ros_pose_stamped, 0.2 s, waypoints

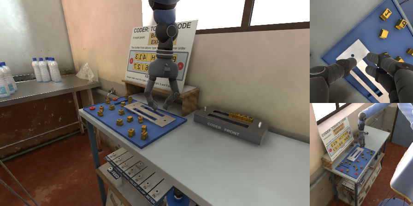R 684 -175 91, -7 5 -100, -79 60 8, 18, tips 0 -21 176, 15 20 178, -15 20 178. Base. Camera 313 -606 320, 58 73 -36, 78 -63 -2
pose: {position: {x: 0.6839, y: -0.1753, z: 0.0912}, orientation: {x: 0.444, y: -0.895, z: -0.037, w: 0.021}}
gripper: {position: 0.0181}
thumb: {thumb_x: 0.0000, thumb_y: -0.0210, thumb_z: 0.1764}
index: {index_x: 0.0152, index_y: 0.0196, index_z: 0.1777}
middle: {middle_x: -0.0152, middle_y: 0.0197, middle_z: 0.1785}
base: {forward: 0.0000, left: 0.0000, turn_left: 0.000}

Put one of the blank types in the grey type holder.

pose: {position: {x: 0.6280, y: -0.1172, z: 0.0912}, orientation: {x: 0.734, y: -0.677, z: -0.017, w: 0.046}}
gripper: {position: 0.0180}
thumb: {thumb_x: 0.0000, thumb_y: -0.0214, thumb_z: 0.1764}
index: {index_x: 0.0152, index_y: 0.0196, index_z: 0.1773}
middle: {middle_x: -0.0152, middle_y: 0.0196, middle_z: 0.1785}
base: {forward: 0.0001, left: 0.0000, turn_left: 0.001}
